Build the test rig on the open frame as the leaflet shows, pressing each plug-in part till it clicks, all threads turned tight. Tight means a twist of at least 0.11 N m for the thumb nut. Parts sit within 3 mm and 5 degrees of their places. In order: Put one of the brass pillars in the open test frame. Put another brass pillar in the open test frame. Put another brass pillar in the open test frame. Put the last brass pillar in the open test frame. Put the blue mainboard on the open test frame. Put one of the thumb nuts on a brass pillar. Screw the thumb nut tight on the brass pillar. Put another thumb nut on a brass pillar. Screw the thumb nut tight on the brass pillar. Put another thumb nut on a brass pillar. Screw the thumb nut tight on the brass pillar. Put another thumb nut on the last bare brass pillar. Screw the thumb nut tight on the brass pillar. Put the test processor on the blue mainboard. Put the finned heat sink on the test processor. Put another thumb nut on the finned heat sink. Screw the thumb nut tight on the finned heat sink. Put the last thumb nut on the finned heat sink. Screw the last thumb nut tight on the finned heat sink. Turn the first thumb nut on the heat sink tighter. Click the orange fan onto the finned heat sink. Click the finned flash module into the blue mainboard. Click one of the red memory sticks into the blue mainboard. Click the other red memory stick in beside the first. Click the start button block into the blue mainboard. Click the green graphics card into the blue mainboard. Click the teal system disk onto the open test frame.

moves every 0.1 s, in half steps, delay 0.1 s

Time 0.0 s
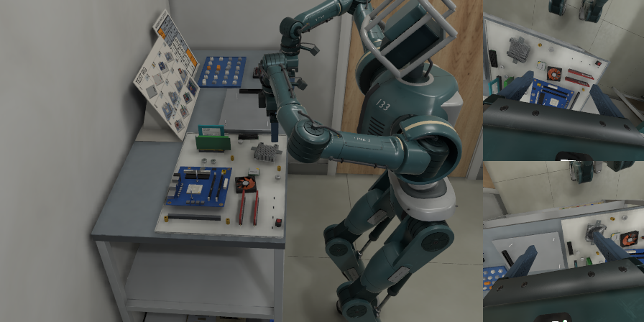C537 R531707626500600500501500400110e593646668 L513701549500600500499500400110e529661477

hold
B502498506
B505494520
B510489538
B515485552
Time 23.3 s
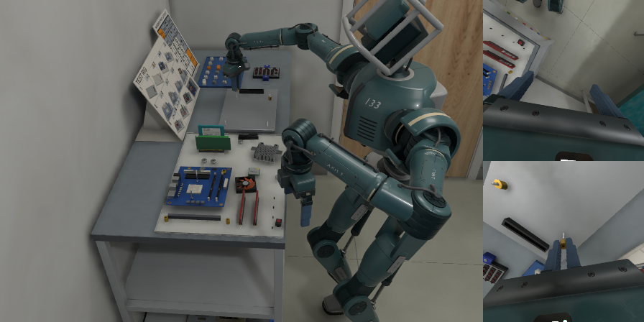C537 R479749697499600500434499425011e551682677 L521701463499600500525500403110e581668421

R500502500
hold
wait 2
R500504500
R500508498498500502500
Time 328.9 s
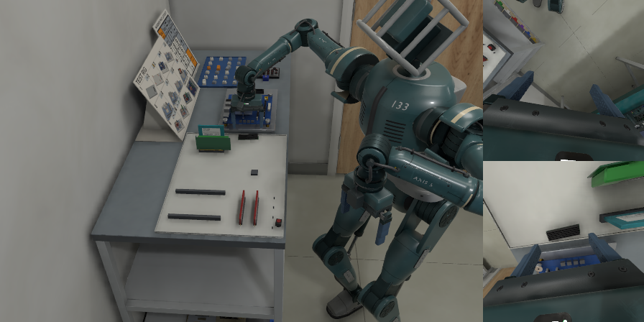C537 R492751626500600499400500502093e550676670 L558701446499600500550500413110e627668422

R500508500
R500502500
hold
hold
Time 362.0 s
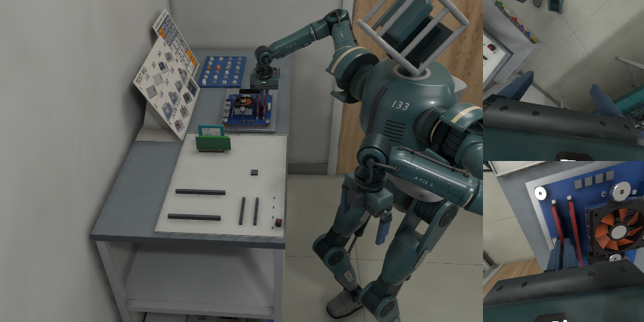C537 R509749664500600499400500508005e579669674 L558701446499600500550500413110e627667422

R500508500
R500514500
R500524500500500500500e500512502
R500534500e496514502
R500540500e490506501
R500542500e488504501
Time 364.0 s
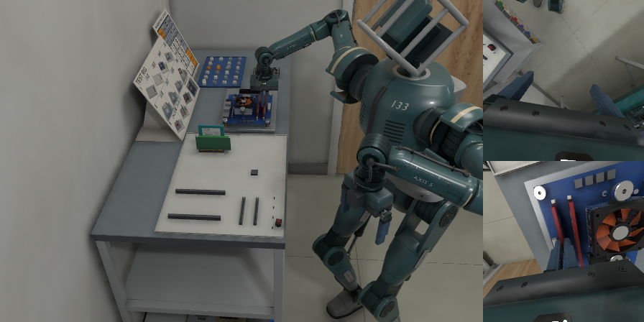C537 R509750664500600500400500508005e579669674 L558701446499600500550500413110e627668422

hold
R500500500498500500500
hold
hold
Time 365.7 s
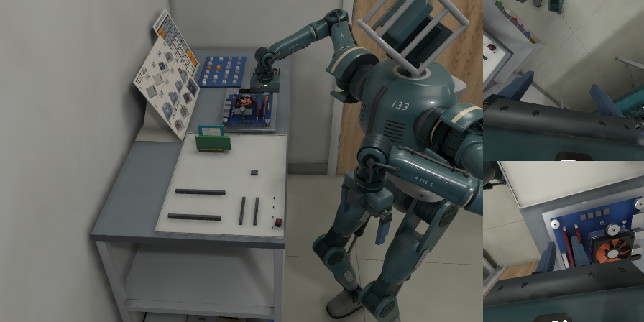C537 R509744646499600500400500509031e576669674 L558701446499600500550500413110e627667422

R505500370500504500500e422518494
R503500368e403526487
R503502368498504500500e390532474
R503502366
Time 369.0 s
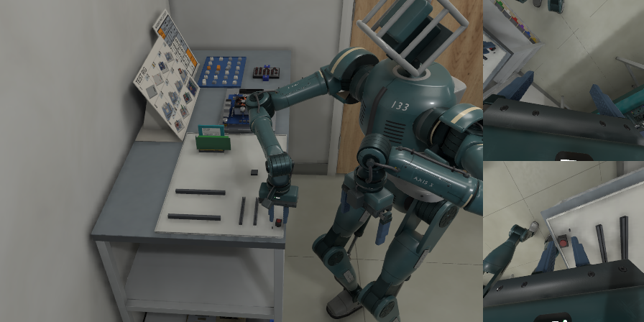C537 R514757508501600500402500521031e503701582 L558701446499600500550500413110e627668422

R500504500
hold
R500502500500502500469
hold
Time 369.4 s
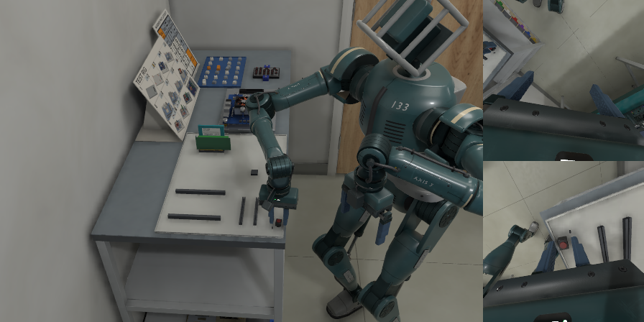C537 R514759508501600500402501521031e503702582 L558701446499600500550500413110e627668422

hold
hold
hold
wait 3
R500486500
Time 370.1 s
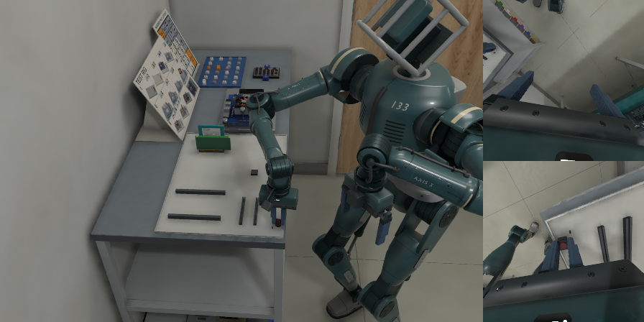C537 R514759508501600500402501522017e503702582 L558701446499600500550500413110e627668422

R500470502
R499446510
R497430524
R497430548500498500500
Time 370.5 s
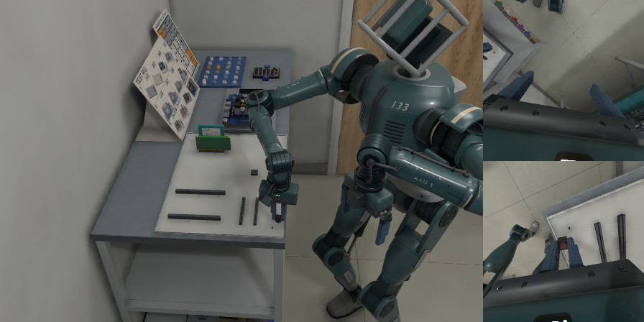C537 R514753509500600500402500522017e502699583 L558701446499600500550500413110e627668422

R496442574500498500500
R493466600500498500500e491478597
R492486621500498500500e500482618
R493498633
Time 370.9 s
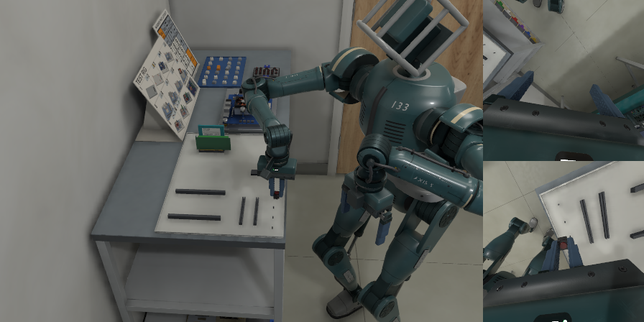C537 R513741523500600499402500520017e499693597 L558701446499600500550500413110e627668422

R493500637502496498500
R493502637
R493502637502496500500
R493502639
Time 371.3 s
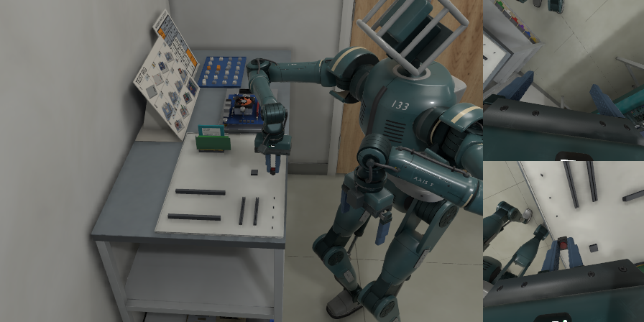C537 R512741551500600499402500518017e505690626 L558701446499600500550500413110e627668422

R495500638500498500500
R495500638500496500500
R495500638502496500500
R495502638
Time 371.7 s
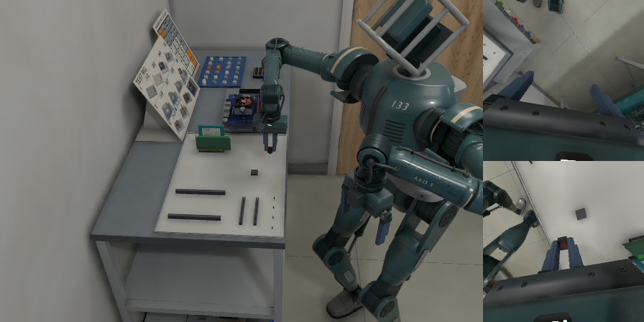C537 R511741580500600499401500516017e525684655 L558701446499600500550500413110e627668422

R495500636502498500500e632458573
R497500638e633462553
R499500638500496500500e626466535
R499500640e613470520
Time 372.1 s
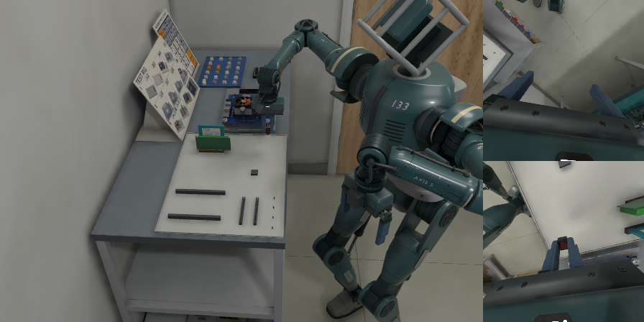C537 R511741606500600499401500514017e553675671 L558701446499600500550500413110e627668422

R499498636502496500500e601476513
R501500636e582484504
R499500638502496500500e568488500
R499500638e556492499
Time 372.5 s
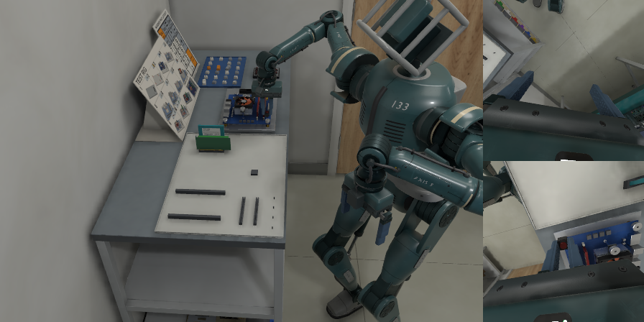C537 R511741638500600499401500512017e575670674 L558701446499600500550500413110e627668422

R501500634500496500500e540496498
R503500630e526504499
R503500626502496500500
R502500606
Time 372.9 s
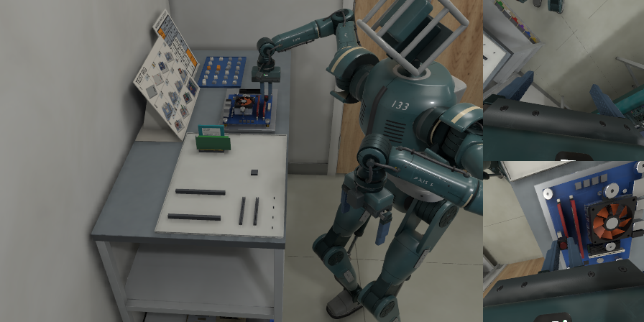C537 R511741667500600498401500510017e584669674 L558701446499600500550500413110e627668422

R500502582
R501516554
R500530530
R499532514500498500500
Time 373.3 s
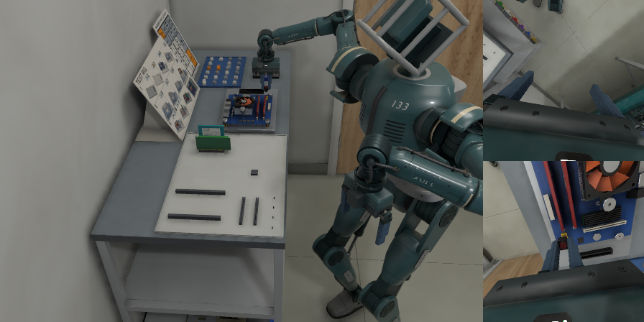C537 R512743685500600499400500509017e583670674 L558701446499600500550500413110e627667422

R500528504e496516502
R500518500e496514502
Re500502500
R500502500
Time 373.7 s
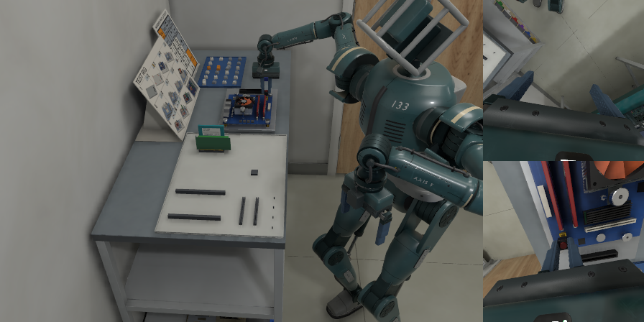C537 R511748687500600499400500508017e582672674 L558701446499600500550500413110e627667422

hold
hold
hold
R500504498
R500508498
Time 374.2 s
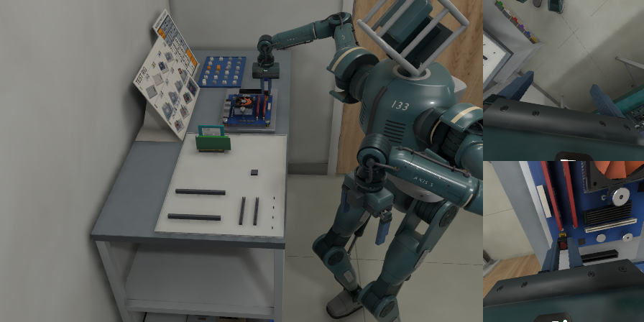C537 R511749687500600499400500508017e582672674 L558701446499600500550500413110e627668422

R500512498
R500510500
R500508500
R500508500
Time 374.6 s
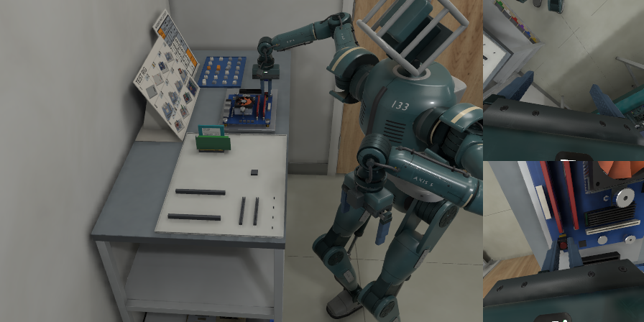C537 R511751687500600499400500508017e582672674 L558701446499600500550500413110e627668422

R500508500
R500508500
hold
hold
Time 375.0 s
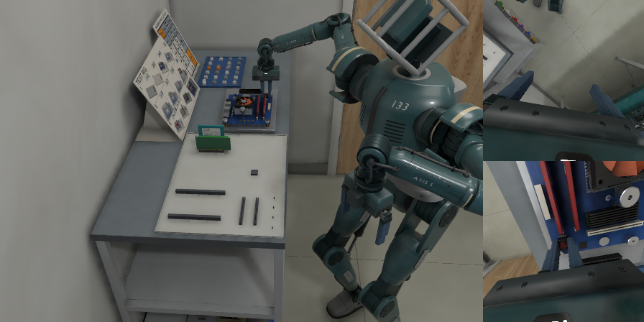C537 R511752687500600499400500508017e581673674 L558701446499600500550500413110e627668422

R500508500
R500514500
R500522500500500500500
R500530500
R500534500
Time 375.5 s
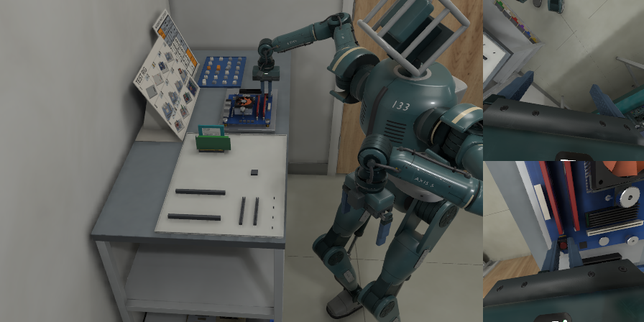C537 R511752687499600499400499508017e581673674 L559701445499600500550500413110e627668422

R500538500
hold
R500540500
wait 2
R500530500
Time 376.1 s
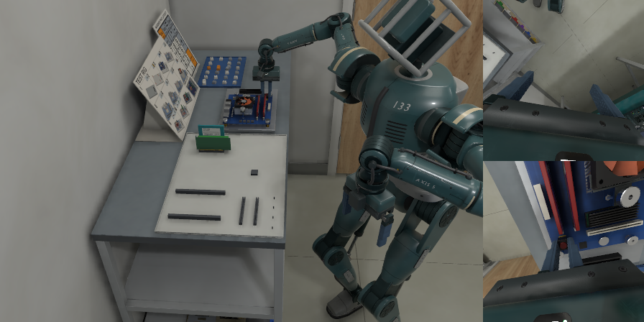C537 R511753687499600500400499508017e581673674 L559701445499600500550501413110e627668422

R500520500
R500510500e506504500
R500502500e506502500
R500498500e502500500
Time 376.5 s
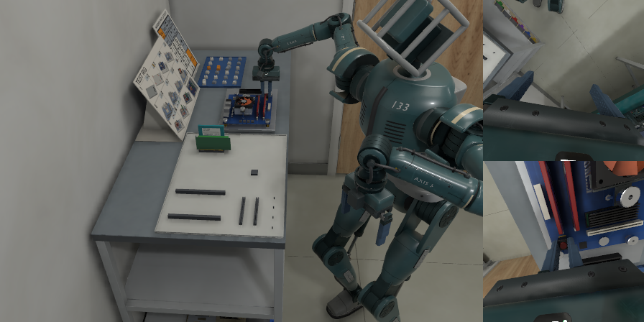C537 R511753687499600499400499508017e581673674 L558701446499600500550500413110e627668422

R500496500
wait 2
R500496500500500500510
R500496500500500500507
hold
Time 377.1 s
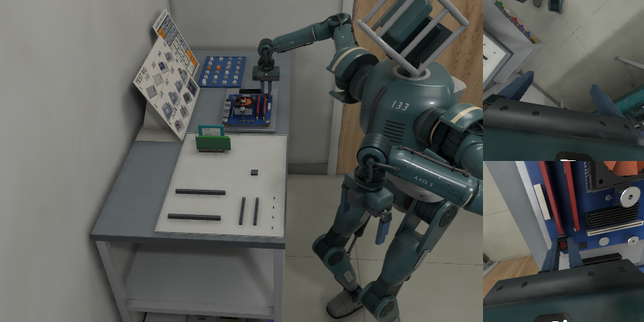C537 R511752687499600499400499508019e582673674 L558701446499600500550500413110e627668422

hold
hold
hold
R500488500
R500472498
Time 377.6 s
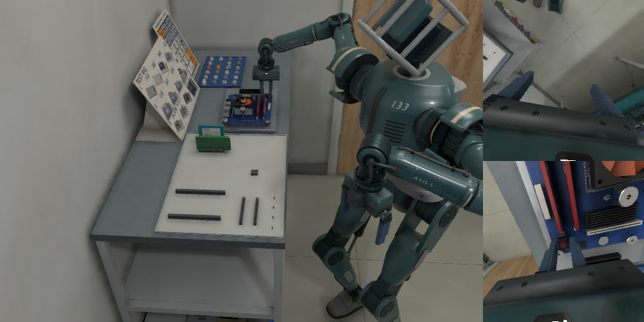C537 R511752687499600499400499508024e582673674 L558701446499600500550500413110e627668422

R498450494500504500500
R493436488500508500510
R480444471500516500500e496488498
R465460452500526498500e478496501
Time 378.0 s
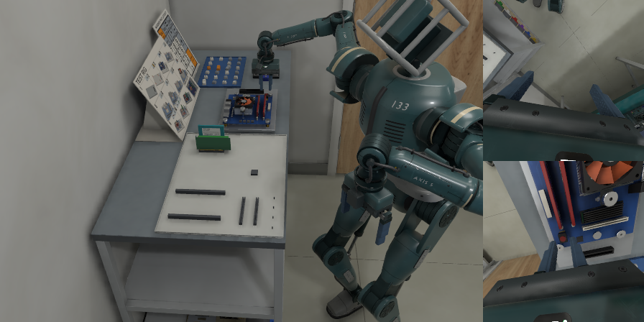C537 R511742686499600499401499511030e583670674 L558701446499600500550500413110e627668422

R448480429500540498500e456500502
R437494411500550500500e442502501
R429502398500556500500
R424502392500562500500
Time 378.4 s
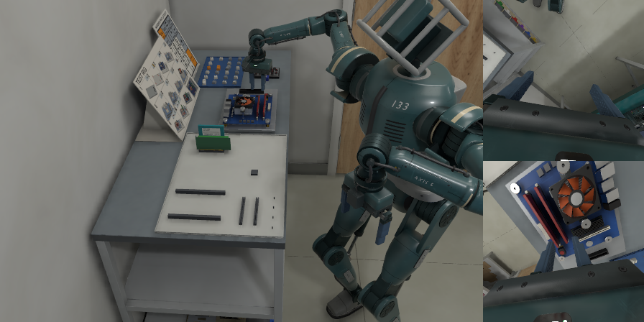C537 R501737672500600500407500537034e575669674 L558701446499600500550500413110e627667422

R424502388500564500500
R426502388500564502500
R424500388500564502500
R424500388500564500500
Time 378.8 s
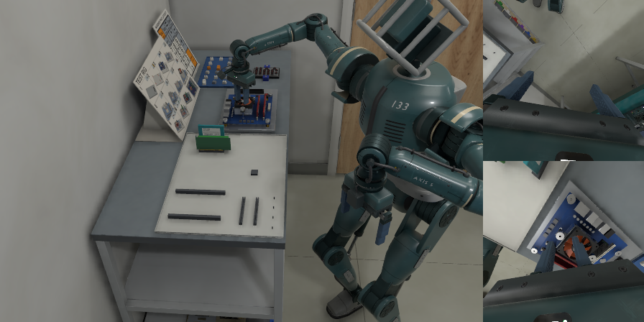C537 R485737649500600500433500574034e555672671 L558701446499600500550500413110e627667422

R424500388498564500500
R426502388498564502500
R432500395500560502500
R439500407500552500500
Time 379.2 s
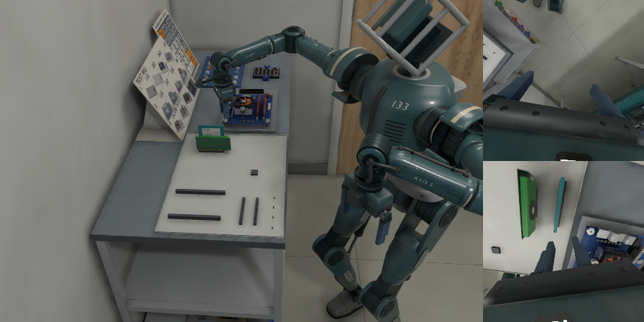C537 R471737628500600499468501595034e534680662 L558701446499600500550500413110e627667422

R452504426500542500500e439516447
R465508448500530502500e460508460
R480512471500518502500
R491520486
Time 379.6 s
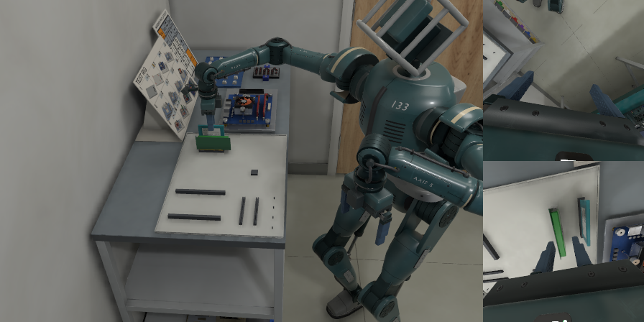C537 R458737609500600500504500600034e520685651 L558701446499600500550500413110e627668422

R498516496
R500508500
hold
hold
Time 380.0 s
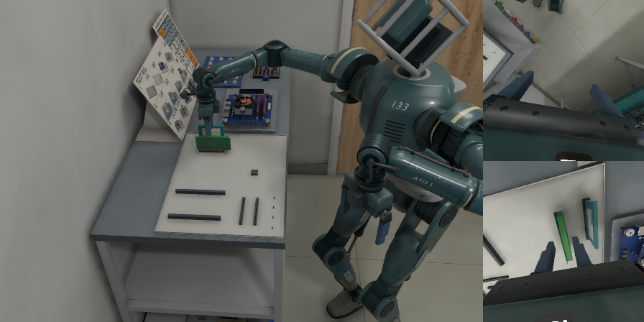C537 R457740607500600499507500600034e519686649 L558701446499600500550500413110e627668422

R500502500
hold
R500500500
hold
R500500500
R500504500
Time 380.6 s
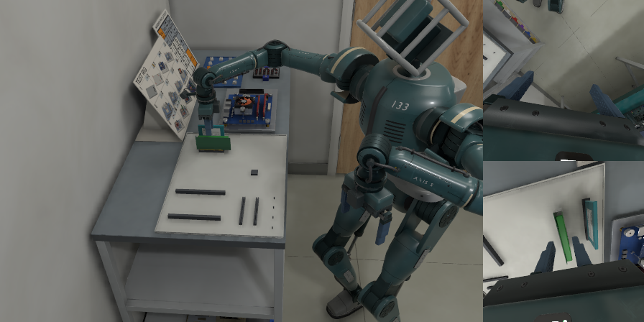C537 R457740607500600499507501600034e519686649 L558701446499600500550500413110e627668422

R500512500
R500524500
R500534498
R500538500
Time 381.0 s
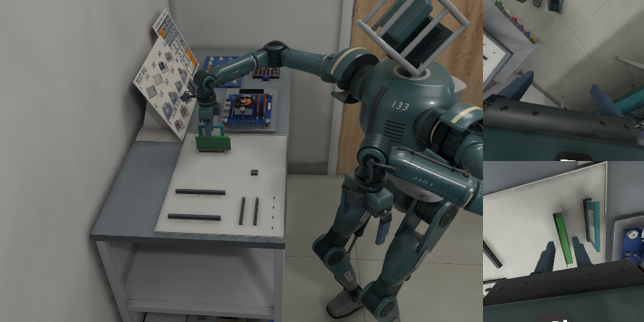C537 R457743607500600499507501600034e519687649 L558701446499600500550500413110e627668422

R500536500
R500528500
R500518500
R500508500
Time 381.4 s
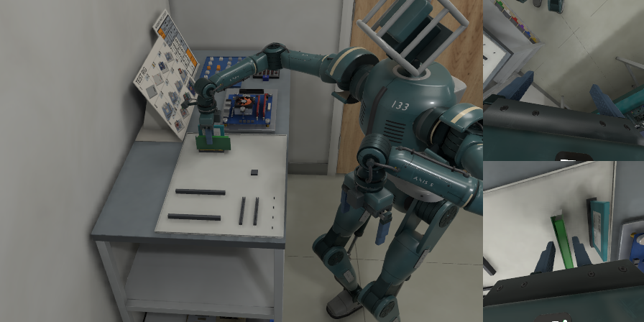C537 R457751607500600499507501600034e519688649 L558701446499600500550500413110e627668422

R500504500
hold
R500500500500502500466
hold
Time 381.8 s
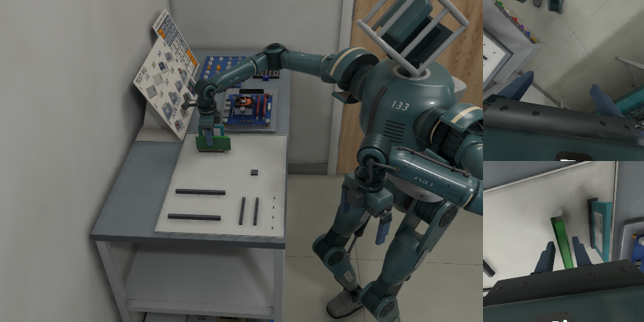C537 R457751607500600499508501600034e519689649 L558701446499600500550500413110e627668422

hold
R500500502
hold
hold
hold
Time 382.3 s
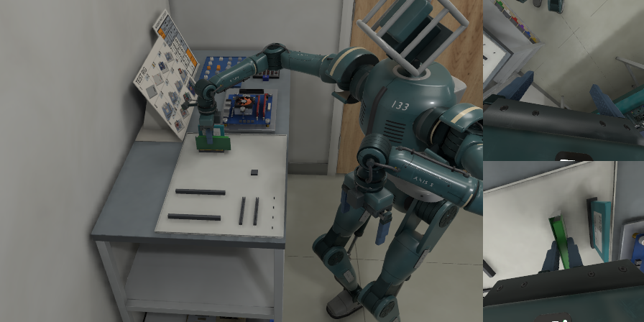C537 R457751607500600499508501600016e519689649 L558701446499600500550500413110e627668422

hold
R500488500
R500474500
R500448504
R505426510
R511416527
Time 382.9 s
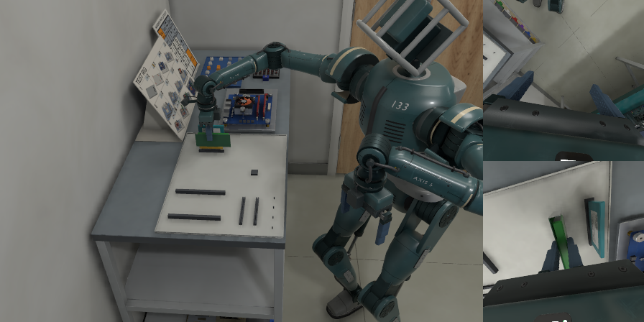C537 R457748607500600499508501600016e519687649 L558701446499600500550500413110e627668422

R519420549
R528440577
R535462596
R540482612
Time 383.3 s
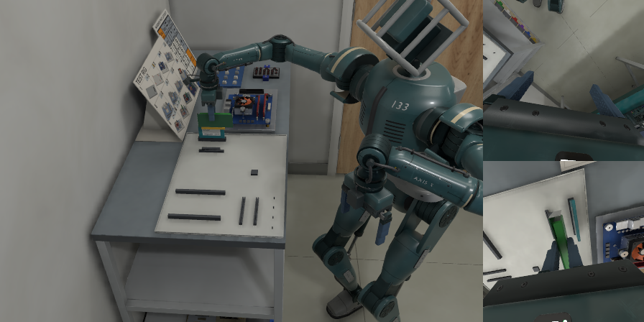C537 R460731615500600499508501600016e525683656 L558701446499600500550500413110e627668422

R544494620
R547500626
R547500624
R547500624500500498500e566482529
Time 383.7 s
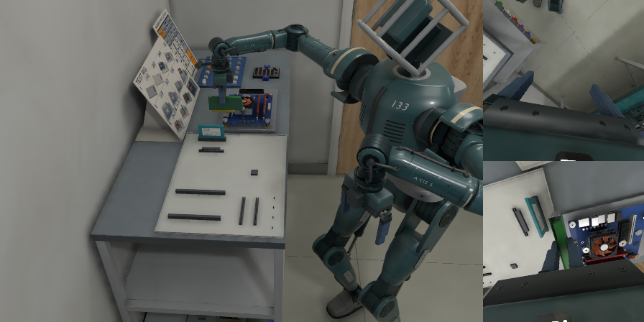C537 R469728639500600499508501600016e541678666 L558701446499600500550500413110e627668422

R545500624e561490523
R545498624
R544500620
R540506604
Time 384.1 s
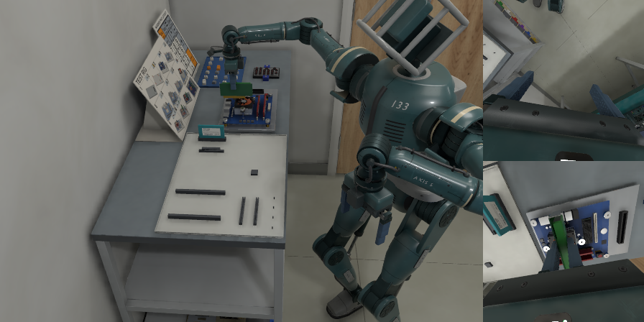C537 R478728665500600499508501600016e554674671 L558701446499600500550500413110e627667422

R532516584
R523534563
R516548541
R507544520
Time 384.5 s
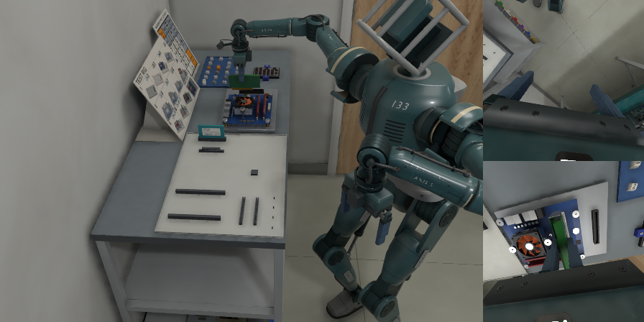C537 R487732687500600499508501600016e560673673 L558701446499600500550500413110e627667422

R502530506e500508500
R500516498e500508500
R500506498
R500502500
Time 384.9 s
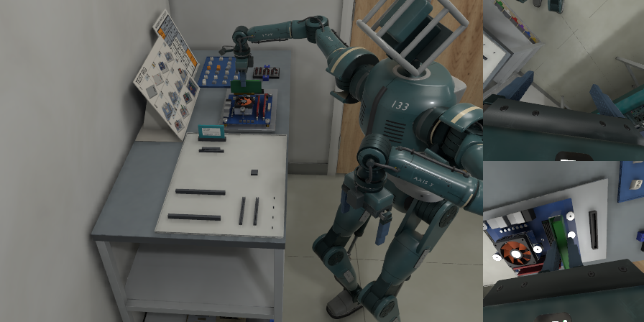C537 R488740690500600499508501600016e560674673 L558701446499600500550500413110e627668422

hold
hold
hold
R500502498
R500506498500498500500
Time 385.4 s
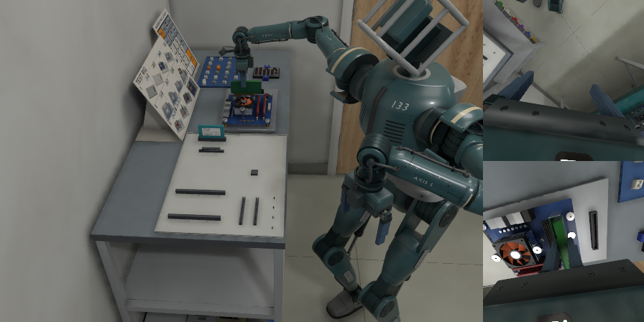C537 R488740690500600499508501600016e560674673 L558701446499600500550500413110e627668422

R500510498
R500510500
R500508500
R500506500
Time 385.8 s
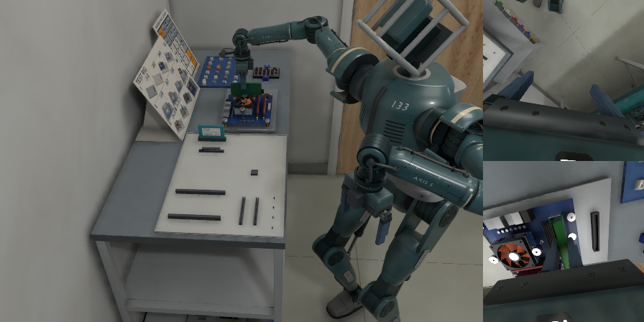C537 R488742690500600499507501600016e559674673 L558701446499600500550500413110e627668422

R500506500
R500506500
R500504500
hold
